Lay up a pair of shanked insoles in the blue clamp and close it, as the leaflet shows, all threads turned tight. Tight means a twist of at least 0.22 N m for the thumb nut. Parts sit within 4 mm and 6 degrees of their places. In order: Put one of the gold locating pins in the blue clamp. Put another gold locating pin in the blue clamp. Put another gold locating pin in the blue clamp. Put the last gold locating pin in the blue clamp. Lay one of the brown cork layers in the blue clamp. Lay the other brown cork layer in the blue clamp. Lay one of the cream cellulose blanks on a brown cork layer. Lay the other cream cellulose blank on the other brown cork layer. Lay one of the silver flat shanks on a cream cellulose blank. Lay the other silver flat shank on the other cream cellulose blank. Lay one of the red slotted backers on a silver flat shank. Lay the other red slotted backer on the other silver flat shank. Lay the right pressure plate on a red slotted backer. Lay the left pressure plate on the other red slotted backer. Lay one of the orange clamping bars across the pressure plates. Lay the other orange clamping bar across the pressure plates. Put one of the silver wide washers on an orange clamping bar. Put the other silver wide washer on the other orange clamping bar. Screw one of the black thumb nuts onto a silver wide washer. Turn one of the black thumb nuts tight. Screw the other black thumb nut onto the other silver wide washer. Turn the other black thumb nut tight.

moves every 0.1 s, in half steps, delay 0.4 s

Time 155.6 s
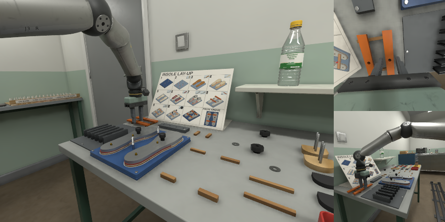C512 R462560443500600501434500425036e453464360

R500500500500500500464
hold
hold
hold
R500496500
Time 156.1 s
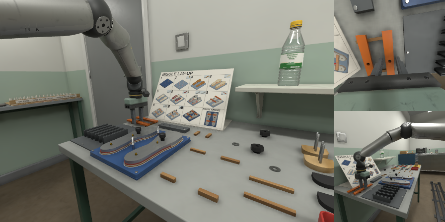C512 R462561443500600501434500425036e453464361

R500478500
R501452498
R502422494
R508404483
R525416456
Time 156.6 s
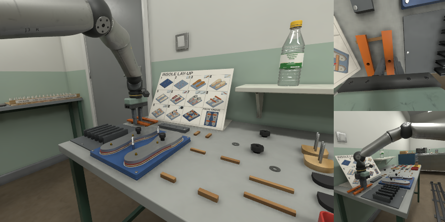C512 R462561443500600501434500425024e453464361

R540444427500498500500e536438432
R549472409500496500500e542446421
R553490401499496502500
R554498400499496502500
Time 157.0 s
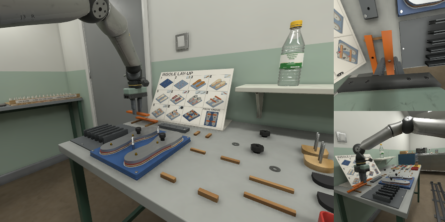C512 R462546441500600501434501425024e453454357

R554500400500496500500
R552498399500496500500
R551500400500496500500
R550512404500496500500
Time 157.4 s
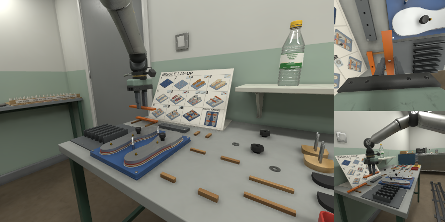C512 R472539423500600501436501423024e461442341

R545526418
R528538448500498500500e524512470
R511542480
R502528497
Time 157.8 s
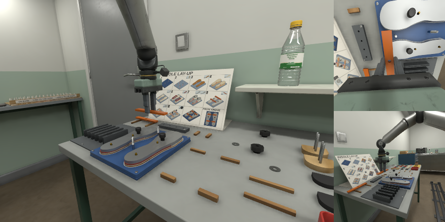C512 R484539401500600501438501421024e466434324

R499510502
hold
R500498500
hold
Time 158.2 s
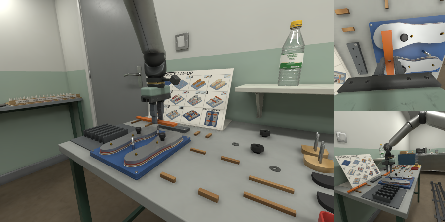C512 R491547389500600501440501420024e471435317

R502502501498500499500
R502508501
R500514500
R500518500
